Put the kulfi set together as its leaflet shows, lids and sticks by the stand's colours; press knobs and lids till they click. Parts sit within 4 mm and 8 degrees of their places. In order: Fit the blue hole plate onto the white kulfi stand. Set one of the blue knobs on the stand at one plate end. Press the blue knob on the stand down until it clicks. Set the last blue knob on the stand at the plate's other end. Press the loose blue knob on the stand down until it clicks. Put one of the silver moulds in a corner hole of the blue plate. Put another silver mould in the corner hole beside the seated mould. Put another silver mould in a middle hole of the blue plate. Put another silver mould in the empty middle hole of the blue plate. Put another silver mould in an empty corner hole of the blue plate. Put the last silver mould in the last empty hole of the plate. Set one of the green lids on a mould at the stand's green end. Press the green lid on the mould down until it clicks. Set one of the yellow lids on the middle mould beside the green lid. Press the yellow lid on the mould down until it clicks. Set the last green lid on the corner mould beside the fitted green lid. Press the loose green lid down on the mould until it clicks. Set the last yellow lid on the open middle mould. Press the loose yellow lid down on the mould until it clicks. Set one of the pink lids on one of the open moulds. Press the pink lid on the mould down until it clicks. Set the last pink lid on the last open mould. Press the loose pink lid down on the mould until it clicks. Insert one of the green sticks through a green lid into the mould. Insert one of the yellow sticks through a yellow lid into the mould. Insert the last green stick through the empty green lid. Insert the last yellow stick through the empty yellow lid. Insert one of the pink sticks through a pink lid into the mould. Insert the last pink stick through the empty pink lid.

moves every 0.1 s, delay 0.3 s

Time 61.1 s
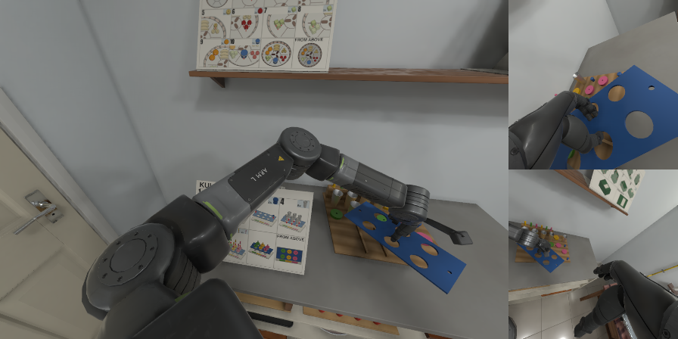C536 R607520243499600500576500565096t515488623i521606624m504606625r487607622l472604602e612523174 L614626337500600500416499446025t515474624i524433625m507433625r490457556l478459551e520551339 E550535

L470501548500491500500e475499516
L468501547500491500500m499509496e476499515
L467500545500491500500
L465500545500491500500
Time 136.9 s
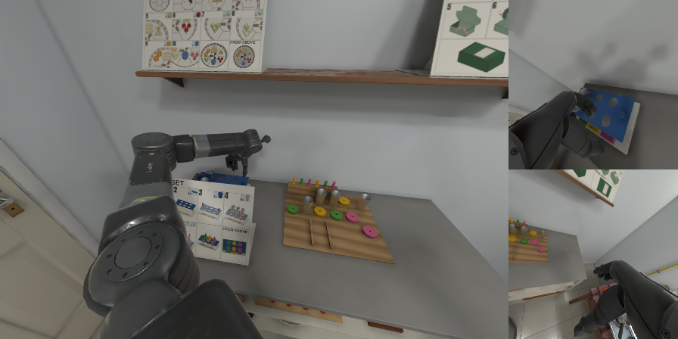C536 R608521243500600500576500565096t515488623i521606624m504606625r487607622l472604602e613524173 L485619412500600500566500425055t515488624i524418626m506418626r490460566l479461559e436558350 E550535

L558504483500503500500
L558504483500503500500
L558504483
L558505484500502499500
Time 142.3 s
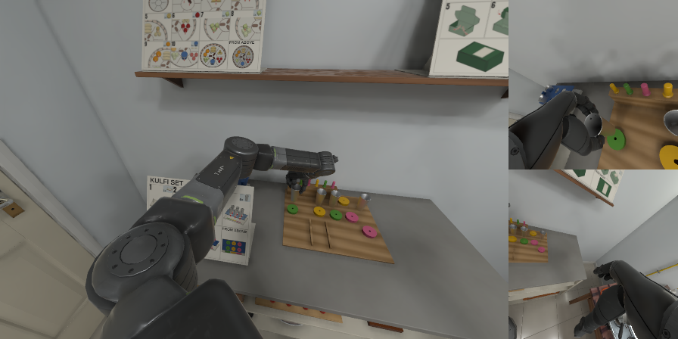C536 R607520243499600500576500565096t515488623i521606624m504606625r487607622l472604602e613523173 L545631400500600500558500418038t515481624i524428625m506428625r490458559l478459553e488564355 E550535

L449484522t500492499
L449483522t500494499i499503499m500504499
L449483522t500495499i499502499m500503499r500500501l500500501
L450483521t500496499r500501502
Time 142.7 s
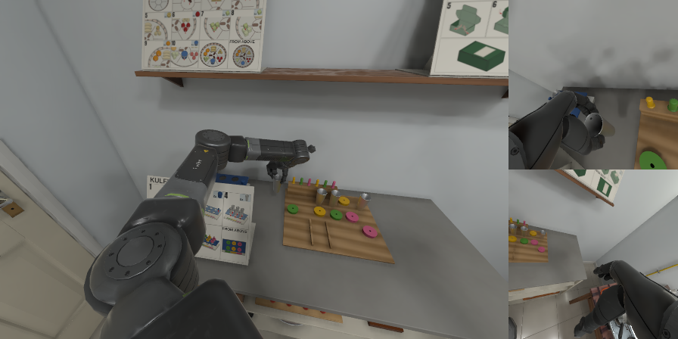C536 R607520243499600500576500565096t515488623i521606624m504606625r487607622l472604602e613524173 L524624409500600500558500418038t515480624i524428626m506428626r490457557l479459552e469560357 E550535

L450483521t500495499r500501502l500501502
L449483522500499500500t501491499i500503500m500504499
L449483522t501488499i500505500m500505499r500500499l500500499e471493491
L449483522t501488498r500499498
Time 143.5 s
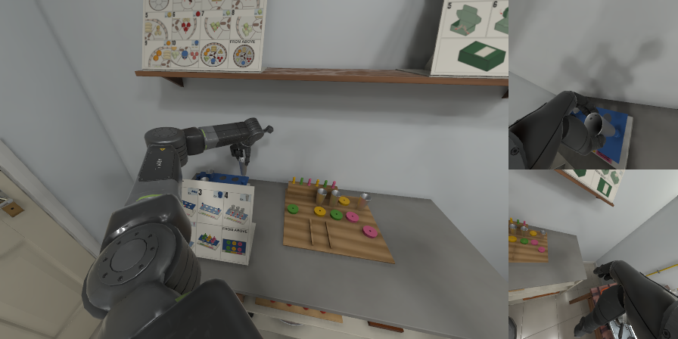C536 R608520243499600500576500565096t515488623i521606624m504606625r487607622l472604602e613523173 L483612427500600499558499419037t515480624i524428626m506427626r490458558l478459552e441556352 E550535

L455504519r500501502l501501502
L465518515t500493499r500501502
L478526509t501489499i499504500m500505499
L490525504t501487498i499505499m500506498r500499499l500499499
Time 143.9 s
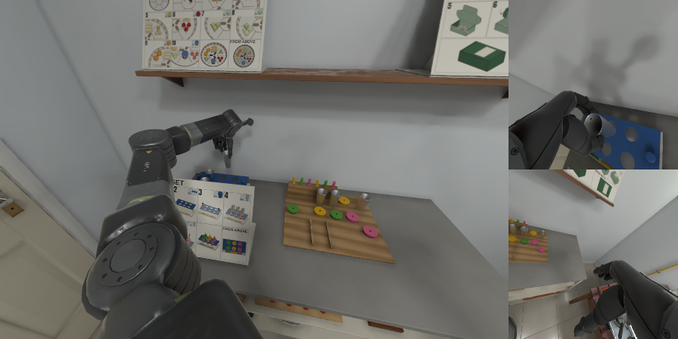C536 R608520243500600500576500565096t515488623i521606624m504606625r487607622l472604602e613523173 L460609437500600499558499419038t515481624i524428625m506428626r490458558l478459553e433556349 E550535

L498518501i499506499r500499498l500499498
L501512499t500490498i499505499
L501507498t500491499m500505499r499499498
L500504499t500492499i499504500
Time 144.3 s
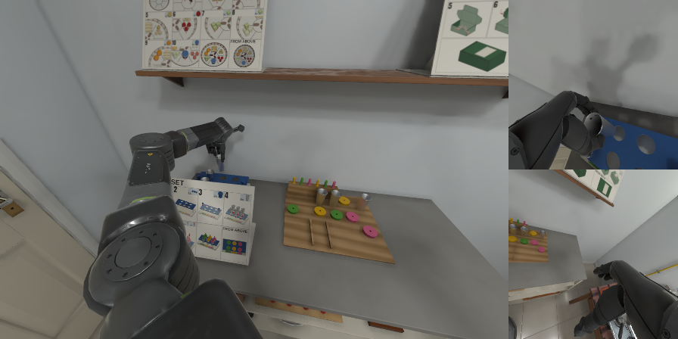C536 R608520243500600500576500565096t515488623i521606624m504606625r487607622l472604602e614523172 L454618440500600499558499419037t515480624i524428625m506428625r490458558l478459553e433558349 E550535

L500502499m500504499
L500501499t500492499i500503500
Lt500494499m501503499r500501501
Lt500495499i500502499r500501502l501501501
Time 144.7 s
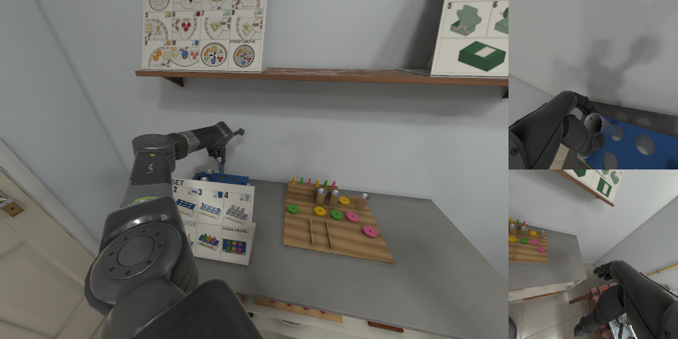C536 R608520243500600500576500565096t515488623i521606624m504606625r487607622l472604602e613524173 L454622440500600500558500419038t515481624i523428626m506428626r489457556l478458551e433559349 E550535

Lt500496499r500501502l501501502
Lm500502499r500501503l501501502
Lt500492499i499503500m500504499
Lt500489499i499504500m500505499r500500499
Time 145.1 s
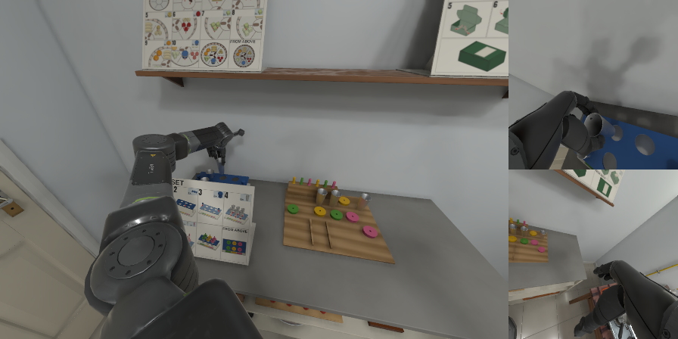C536 R608520243500600500576500565096t515488623i521606624m504606625r487607622l472604602e613523173 L454622440500600500558500419038t515481624i524428625m507428625r490458558l478459552e434559349 E550535

Lt500487498i499505499m500506499r500499498l500499499
L501499498t500489498r500499497l500499498
Lt500491499m500505499
L501498498t500493499i500503500
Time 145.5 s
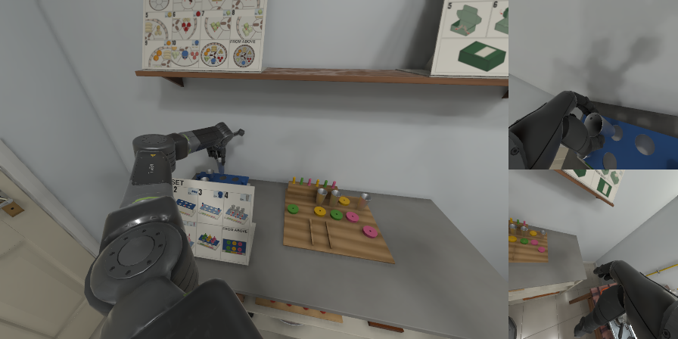C536 R608520243500600500576500565096t515488623i521606624m504606625r487607622l472604602e613523173 L454622440500600500558500419037t515480624i524428626m507427626r490459559l479460554e434559349 E550535

Lt500494499m500504499
Lr500500501l500500501
Lt501495499i499502499m500503499
L500501499t501496499r500501502l501501502
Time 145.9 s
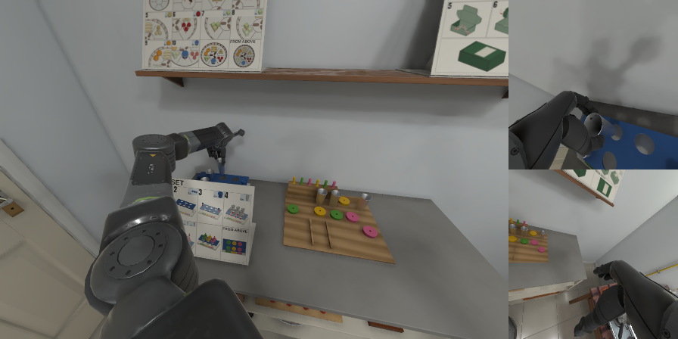C536 R608520243500600500576500565096t515488623i521606624m504606625r487607622l472604602e613523173 L454622439500600500558500419038t515480624i524428626m507428626r490458557l478459552e433559349 E550535

L500510499m500502499r500501503l501501502
L500522499t500493499i500503500m500503499
L500531499t500488499i500505500m500505499r500499499l500499500
L500535499t500486498i499506499m500507498l500499498e510506504
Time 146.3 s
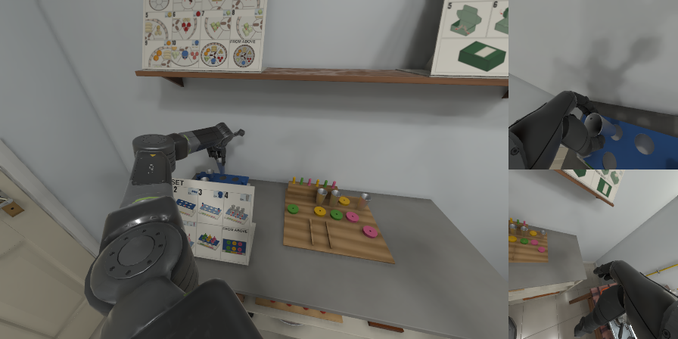C536 R608520243500600500576500565096t515488623i521606624m504606625r487607622l472604602e613523173 L454623439500600500558500419038t516481624i524428625m507428626r490458559l479460553e433559349 E550535

L501531499t500488498r500499497
L500525500t500491498i499505499m500505498l500499498
L500519499t500493499i500503499m500504499
L500513499t500494499
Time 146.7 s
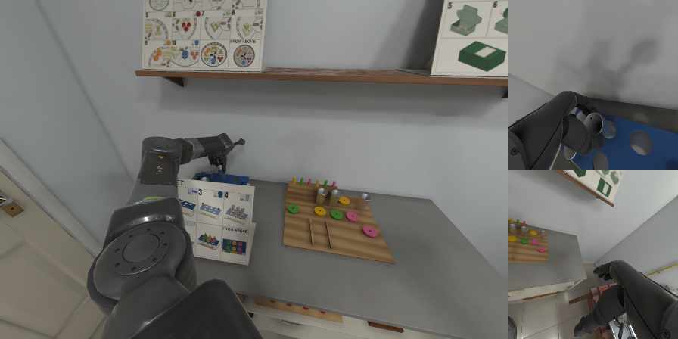C536 R608520243500600500576500565096t515488623i521606624m504606625r487607622l472604602e613523173 L454636439500600499558499419037t515480624i524428625m507428625r490458559l478459553e436562350 E550535

L500507498l501501501
Lt501492499i499503500r500500501
L500499498t501491499
Lt501490499i499504500m500505499r500500499l500499499
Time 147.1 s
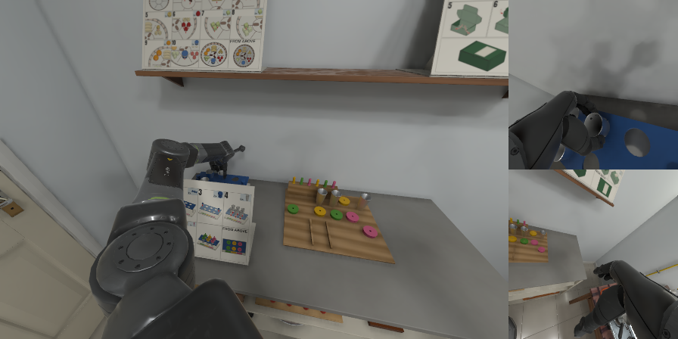C536 R608520243500600500576500565096t515488623i521606624m504606625r487607622l472604602e613523173 L454643440500600499558500419038t515481624i524428625m506428625r490458557l478458552e440564351 E550535

Lt500491499r500499498
Lt500496499i500502499m500503499r500500499
Lt500501500i500500499m500501500r500500501l500501501
Lt500501500i500499500m500499500l500501501
Lt500501500i500498500m500498500
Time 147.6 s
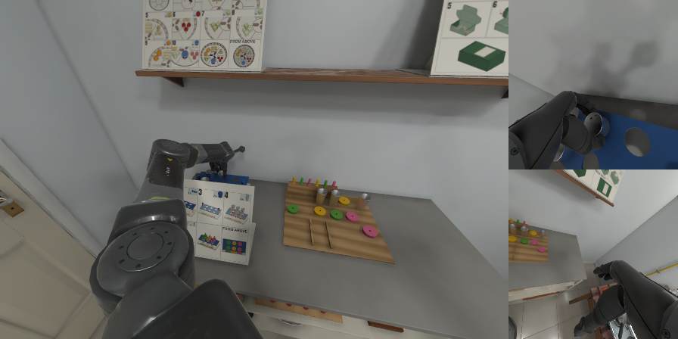C536 R608520243500600500576500565096t515488623i521606624m504606625r487607622l472604602e613523173 L454643440500600500558500419037t516480624i524428626m506428625r490457557l478458551e440565352 E550535

Lt500502500i500497501m500497500
Lt500503500i500497500m500497500
Lt500504500i500495500m500495500r500500502l501501502
Lr500500503l501502503
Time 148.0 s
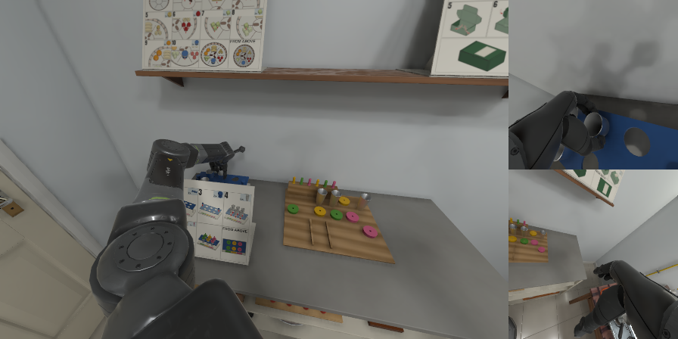C536 R608520243500600500576500565096t515488623i521606624m504606625r487607622l472604602e613523173 L454644439500600500558500419041t516482624i524426625m507426625r490457558l478459552e440565352 E550535

Lr500502506l500501502
Ll500500502
L500492500r500500502l500500502
L500479499t499500500r500500502
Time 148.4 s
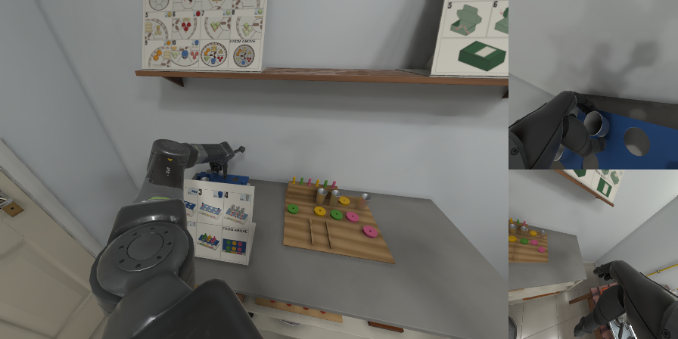C536 R608520243500600500576500565096t515488623i521606624m504606625r487607622l472604602e613523173 L454644439500600500558500419050t516486624i524421625m507421625r490458561l478461555e440565352 E550535

L505466497t499503500i500497500m500497500l500500502
L512457493500498500500
L524461487500495500500t500502500r500501501l501500502
L538476480500492500500
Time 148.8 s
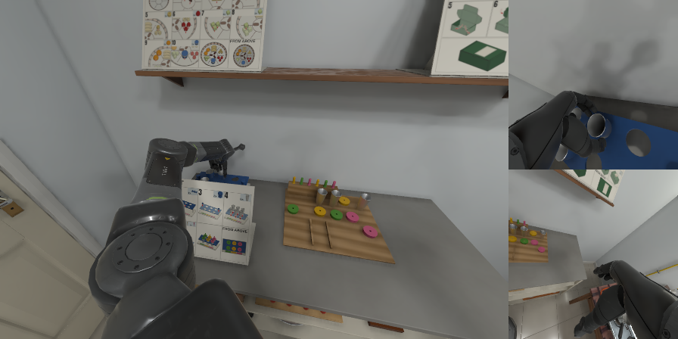C536 R608520243500600500576500565096t515488623i521606624m504606625r487607622l472604602e613523173 L454639439500600500558500419051t515486624i524420625m507420625r490459565l478461557e438564351 E550535

L549490476500490500500
L554498474500489500500l500500501e525497510
L554499474499489500500e530496510
L553499473499489500500
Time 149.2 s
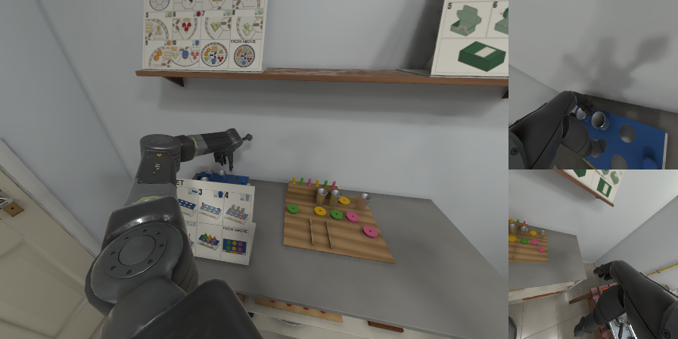C536 R608520243500600500576500565096t515488623i521606624m504606625r487607622l472604602e614523173 L466626434500600500565500424056t515488624i524418625m507418625r490460566l479461559e437560351 E550535

L550499474499489500500
L545500477500490501500
L536499481500493500500
L526499486500495500500
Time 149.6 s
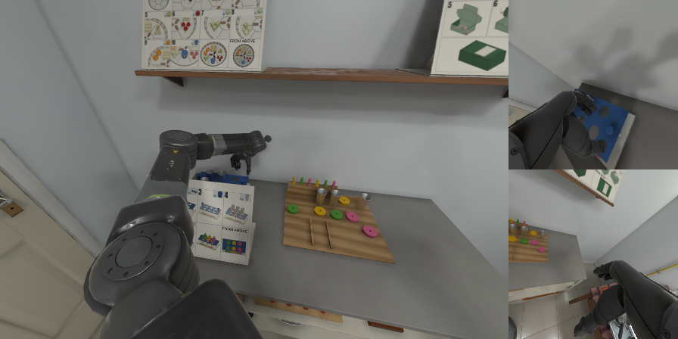C536 R608520243500600500576500565096t515488623i521606624m504606625r487607622l472604602e613523173 L487626424500600500576500435056t515489624i524418625m507418625r490460566l479461560e447559354 E550535

L516498491499497500500
L507499495
hold
hold
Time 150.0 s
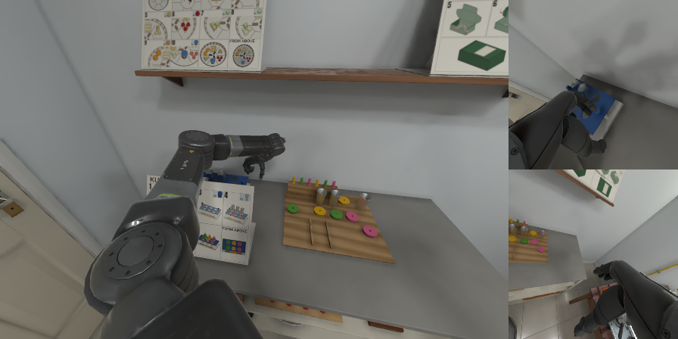C536 R608520243499600500576500565096t515488623i521606624m504606625r487607622l472604602e613523173 L500626418500600500582500442056t515489624i524418625m507418625r490460566l479461560e458560357 E550535

hold
B501499500
B505495496
L500498499 B514485489
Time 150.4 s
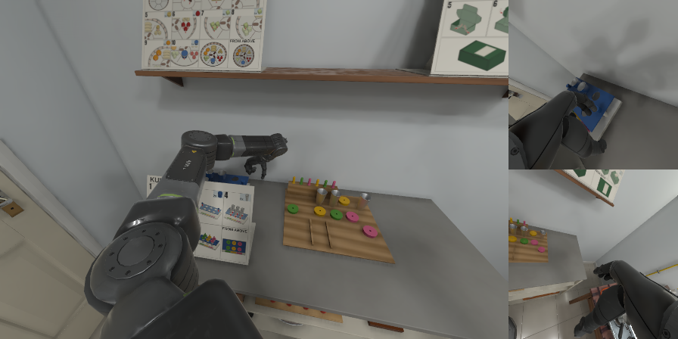C536 R607520243500600500576500565096t515488623i521606624m504606625r487607622l472604602e613523173 L501626417500600499582500443056t515489624i524418625m507418625r490460566l479461560e460560357 E550535

B524474482
B532466477
B538459472
B541455469
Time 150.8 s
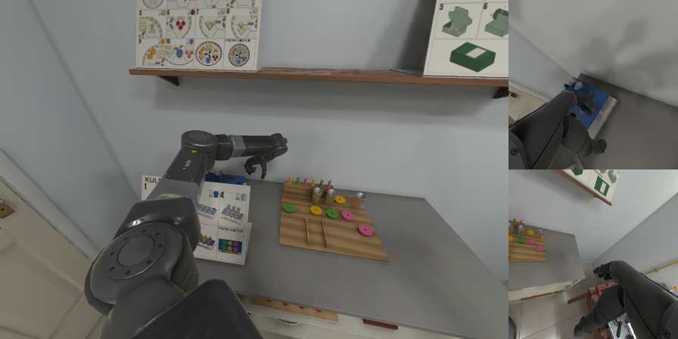C536 R608519243500600500576500565096t515488623i521606624m504606625r487607622l472604602e615523173 L503626417501600499582499443056t515489624i524418625m507418625r490460566l479461560e461560356 E550535

B541456470
B538459472
B533464475
B525473480
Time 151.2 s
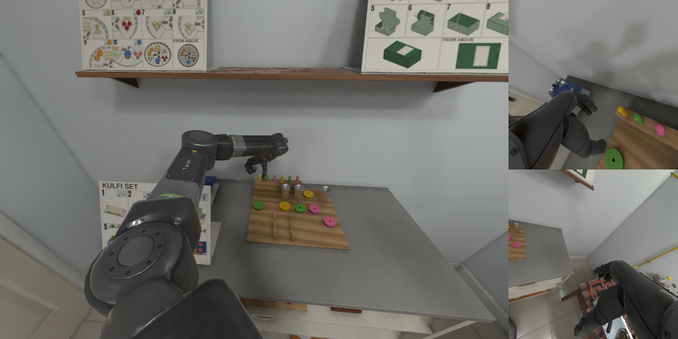C536 R608520243499600500576501565096t515488623i521606624m504606625r487607622l472604602e610524173 L502626417499600499582500442056t515489624i524418625m507418625r490460566l479461560e455560356 E550535

B516483487
hold
hold
hold
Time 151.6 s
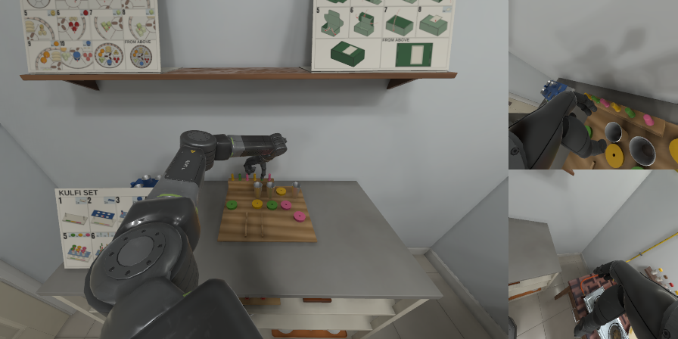C536 R607520243499600500576500565096t515488623i521606624m504606625r487607622l472604602e610523174 L500626417499600500582500443056t515489624i524418625m507418625r490460566l479461560e455560357 E550535

hold
hold
hold
hold
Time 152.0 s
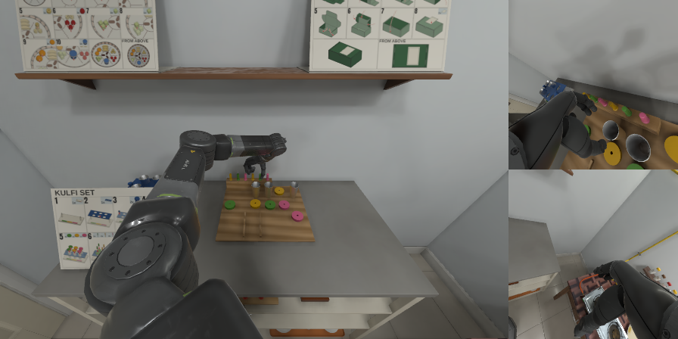C536 R607519243500600500576500565096t515488623i521606624m504606625r487607622l472604602e614523173 L501626417500600499582499443056t515489624i524418625m507418625r490460566l479461560e461560357 E550535

hold
hold
hold
L499500499
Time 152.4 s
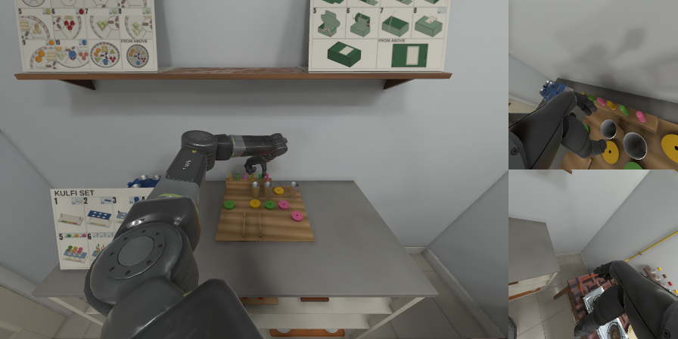C536 R608520243499600500576500565096t515488623i521606624m504606625r487607622l472604602e612523173 L501626417500600499582500443056t515489624i524418625m507418625r490460566l479461560e459560357 E550535

L499505499
L499511499501499500500
L499512499
L499509499
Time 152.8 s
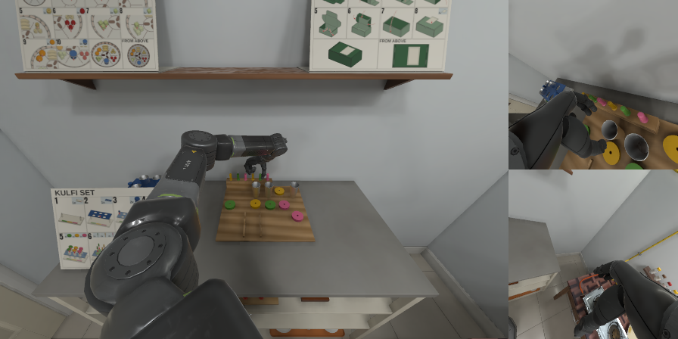C536 R608520243500600500576500565096t515488623i521606624m504606625r487607622l472604602e613523173 L501627417500600499582500443056t515489624i524418625m507418625r490460566l479461560e460560357 E550535

L499505499
L499503499
hold
L500500499
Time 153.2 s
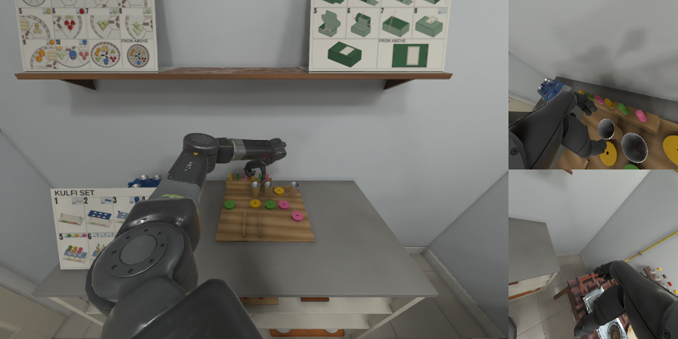C536 R608520243499600500576500565096t515488623i521606624m504606625r487607622l472604602e613523173 L501631417500600500582500443056t515489624i524418625m507418625r490460566l479461560e460562357 E550535

hold
hold
hold
L500507499
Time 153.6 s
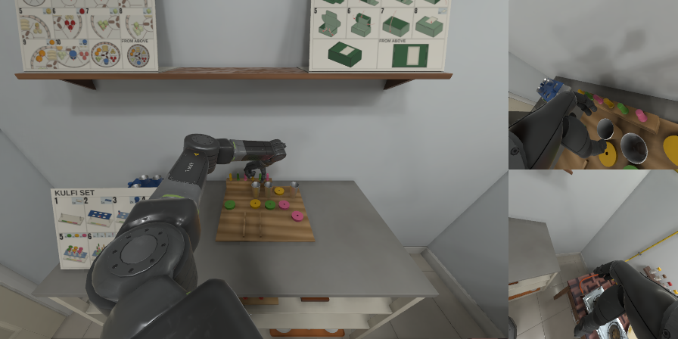C536 R608520243500600500576500565096t515488623i521606624m504606625r487607622l472604602e613523173 L501632417500600500582500443056t515489624i524418625m507418625r490460566l479461560e461563357 E550535

L501516499
L501522499
L501522499t500497500i500503500m500503500
L500519499t500491500i500509500m500505500
L500514498t500495500i500505500m500505500
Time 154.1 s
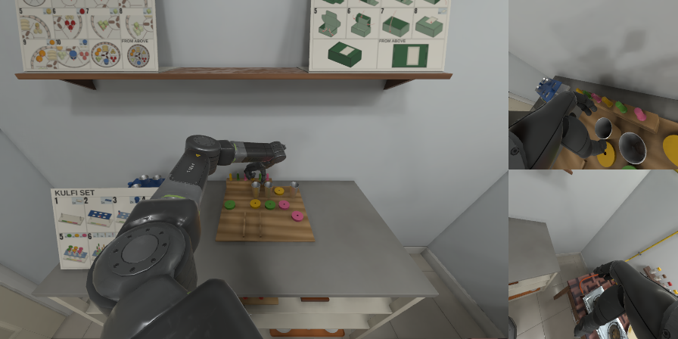C536 R608520243500600500576500565096t515488623i521606624m504606625r487607622l472604602e613523173 L501636417500600500582500443056t515489624i524418625m507418625r490460566l479461560e462564357 E550535

L500506498t500496500i500505500m500505500
Lt500496500i500504500m500505500
L499499499m500504500
Lt500497499m500502499
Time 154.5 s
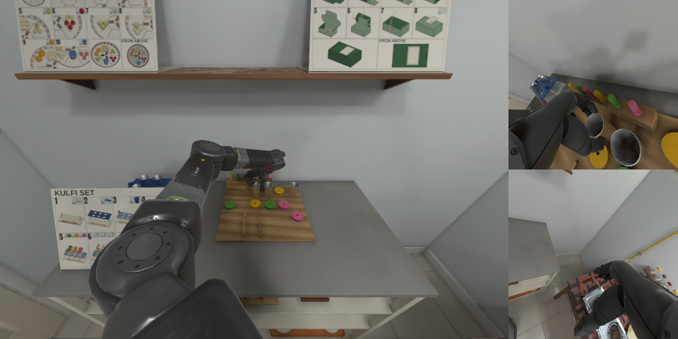C536 R608520243499600500576500565096t515488623i521606624m504606625r487607622l472604602e613523173 L501644417500600500582500443044t515483624i524424625m507422625r490460566l479461560e464568356 E550535

Lt501489498i499505499m500505498r500499498l500500498
Lt501483496i499508498m499508497r500500497
L500498499t501484497r500500497l501500497
Li499508498m500508498r500500497
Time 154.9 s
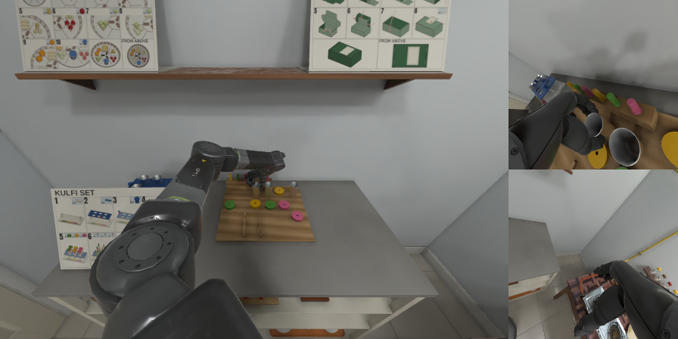C536 R608520243500600500576500565096t515488623i521606624m504606625r487607622l472604602e613523173 L501645417500600500582500443039t515480624i524427625m507426625r490460566l479461560e464568356 E550535

Li499508499r500500497l501499498
L498491499t501487498i499507499m500507499r500500497l500500498
L496479499i499506499m500506499r500500497l500500498
L485471498t501489498r500500497l500500498e480483500
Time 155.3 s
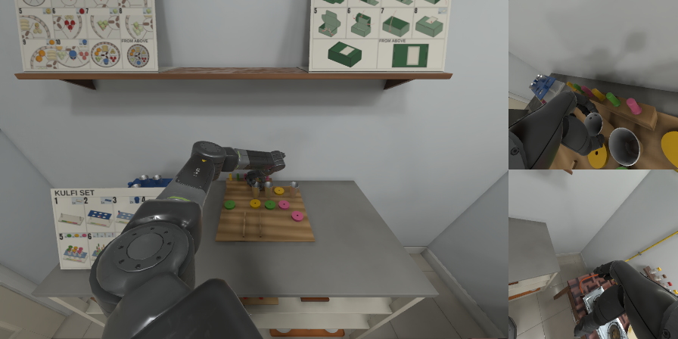C536 R608520243499600500576500565096t515488623i521606624m504606625r487607622l472604602e613523173 L501645417500600500582500443036t515479624i524428625m506427625r490460563l479461557e464568356 E550535

L467472497t501491498i499505499m500505499l500499498
L451478496t501492498i499504499m500504499r500499498l500499498
L442484496t500493499i499503499m500503499
L442488497t500492499r499499499l500499499
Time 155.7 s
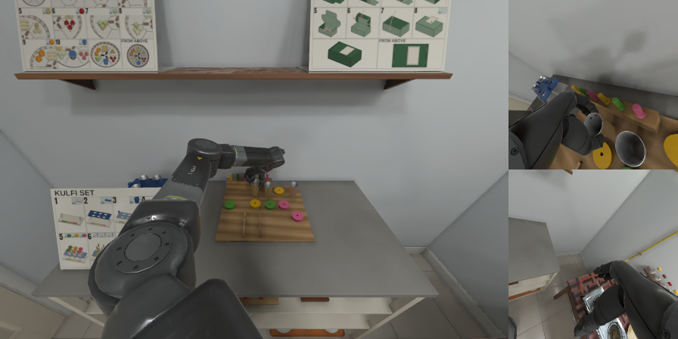C536 R607520243499600500576500565096t515488623i521606624m504606625r487607622l472604602e613523173 L499639417500600500582500443037t515479624i524428625m506427625r491460559l479460554e460565356 E550535

L441490497t500490499i500505500m500505499r499499499l500499499
L442490496t501488498m500506499
L442490496t501488498i499506499r500498499
L442489496t501490499i499505499m500505499
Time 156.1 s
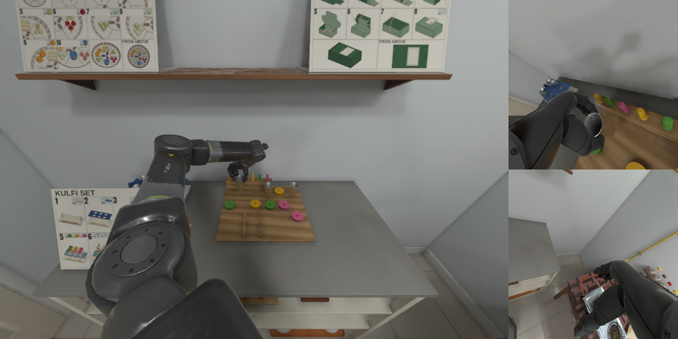C536 R608520243500600500576500565096t515488623i521606624m504606625r487607622l472604602e613523173 L475632416500600500582500443037t515480624i523428625m506427625r490459557l478459552e436561350 E550535

L441489496t501492499i499504499m500504499
L441489497t500494499i500503499m500503499
L442490497t500495499i500502499r500500501l500500501e470500474
L441490497m500502499r500501502e471501473
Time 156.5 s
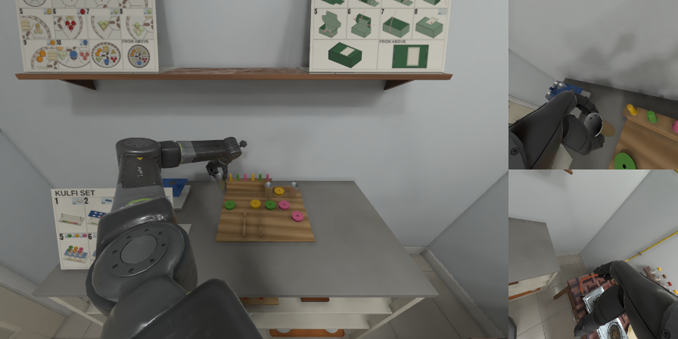C536 R608520243499600500576500565096t515488623i521606624m504606625r487607622l472604602e613524173 L454629415500600500582500443037t515480624i524428625m506427625r490457556l478458551e423559343 E550535

Re500501502 L442490496r500501502l501501502e474502474
L442489496t501491499i499504500m500504499l501501501e478499475
L442490496t501489498i499505500m500505499r500499499l500500499e481499476
L442489497t501488498i499506499m500506499e484501479
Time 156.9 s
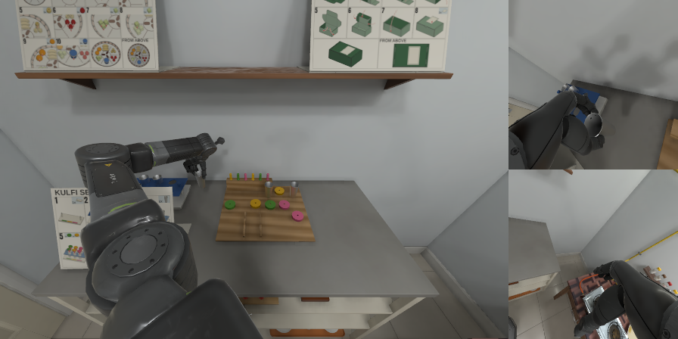C536 R608519243500600500576500565096t515488623i521606624m504606625r487607622l472604602e613523173 L430624414500600500582500443038t515480624i524428625m506427625r490458557l478458552e411558333 E550535

L443489497t501490498i499505499m500505499r500499498
L442489497t500492499
L442490497t500493499i500504499m500504499
L446491497
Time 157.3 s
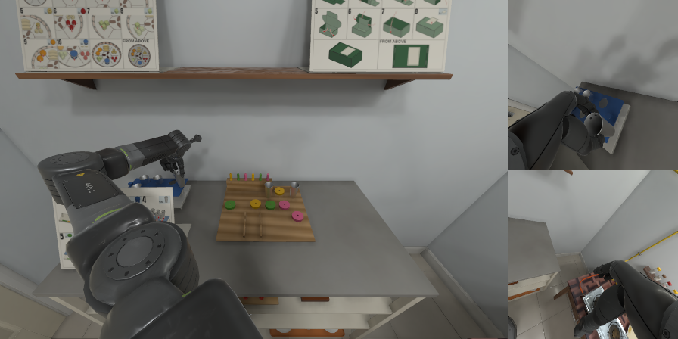C536 R608520243500600500576500565096t515488623i521606624m504606625r487607622l472604602e614524173 L406621412500600500582500443037t515479624i524428625m506427625r490457557l478459552e403559323 E550535

L449492497t500494499i500503500m500503499
L461497498r500500501
L473504498l501500501
L486508499r500501501
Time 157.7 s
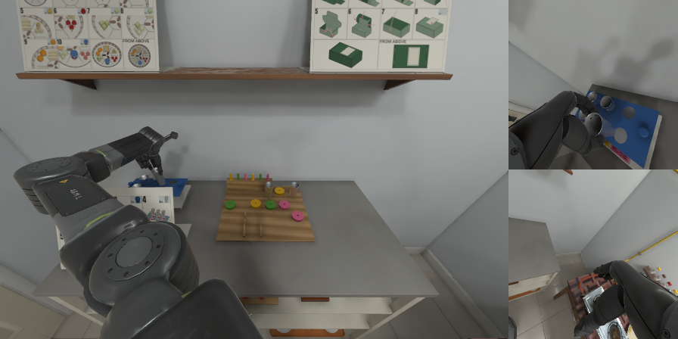C536 R608520243500600500576500565096t515488623i521606624m504606625r487607622l472604602e614524173 L383617411501600500582499443037t515480624i524428625m506427625r490457556l478459551e399559318 E550535

L495508500t501495499
L501506500i499502499m500502499r500501501l500500501
L502505500l500501501
Lt500493499i499503499m500503499
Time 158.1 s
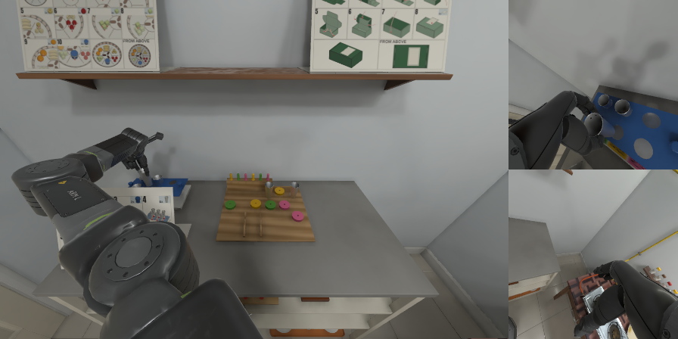C536 R608520243500600500576500565096t515488623i521606624m504606625r487607622l472604602e614524173 L370619410501600500582499443038t515480624i524428626m506427625r490457557l478459552e399559318 E550535

L502501500t500490498i499505499m500505499
Lt501487498i499506499m500506499r499499499l500499499
Lt501487498i500507499r499499498
Ll500499498
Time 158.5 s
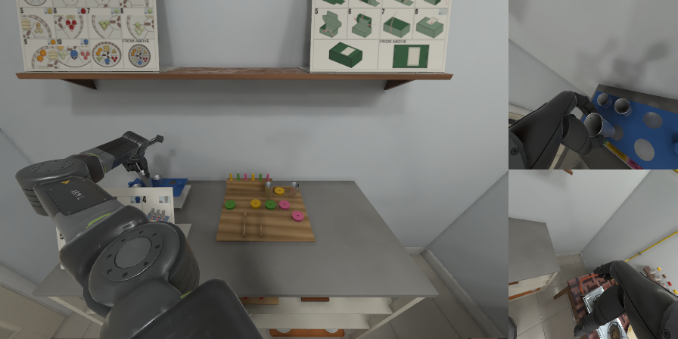C536 R608520243500600500576500565096t515488623i521606624m504606625r487607622l472604602e614524173 L369621410500600500582500443038t515480624i524428625m506427625r490458558l478460553e399560318 E550535

Lt501489498i499506499
Lt501490498i499505499r500499499
Lt501491499m500505499
Lt501492499i499504499m500504499
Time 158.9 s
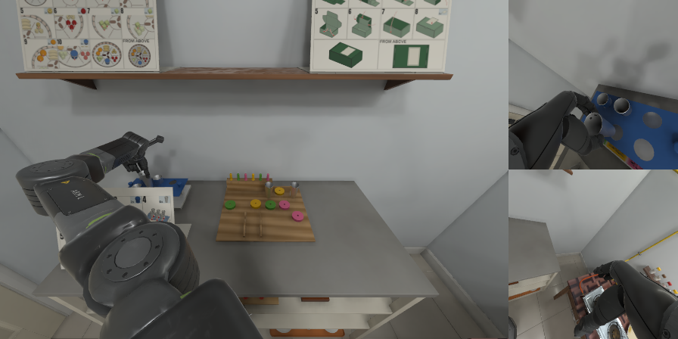C536 R608520243500600500576500565096t515488623i521606624m504606625r487607622l472604602e614524173 L370622410500600500582500443037t515479624i524428625m506427625r490457557l478459552e399560318 E550535

L502498500t500493499
L503498501m500503499
Li500503500
L502499500r500500501
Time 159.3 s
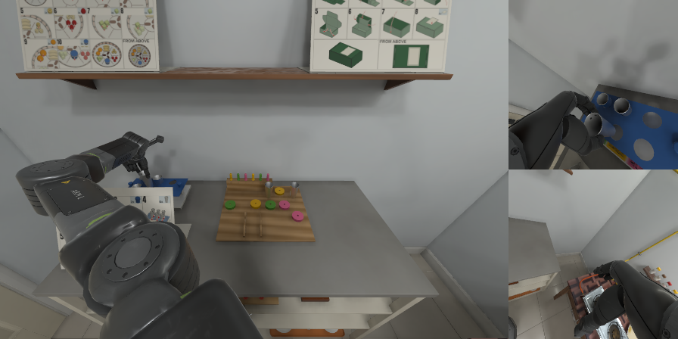C536 R608520243500600500576500565096t515488623i521606624m504606625r487607622l472604602e614524173 L370622410500600500582500443037t515480624i524428625m506427625r490457556l478458551e399560318 E550535

Lt501492499i500504500m500504499
hold
L501500499
L501510500t500494499i499503499m500503499r500501500l501500501
